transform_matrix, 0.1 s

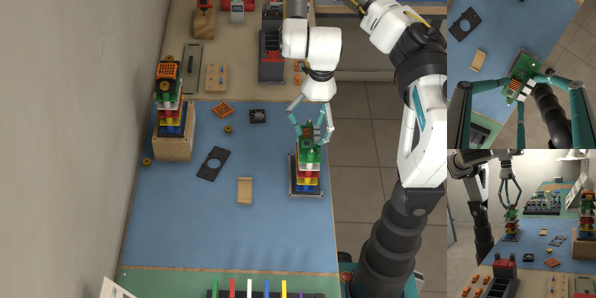R 265 -134 196, 0 1 -100, -100 1 0, 57, tips 0 -32 198, 33 17 199, -32 17 199. Base. Camera 435 868 1283, 5 -65 -76, -100 -4 -2
matrix: -0.009 -1.000 -0.002 0.265 -1.000 0.009 0.009 -0.134 -0.009 0.002 -1.000 0.196; gripper: 0.057; thumb: 0.000 -0.032 0.198; index: 0.033 0.017 0.199; middle: -0.032 0.017 0.199
base: 0.000 0.000 0.000

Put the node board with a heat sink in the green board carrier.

matrix: -0.009 -1.000 -0.002 0.265 -1.000 0.009 0.003 -0.134 -0.003 0.002 -1.000 0.176; gripper: 0.042; thumb: 0.000 -0.029 0.197; index: 0.021 0.015 0.197; middle: -0.020 0.013 0.197
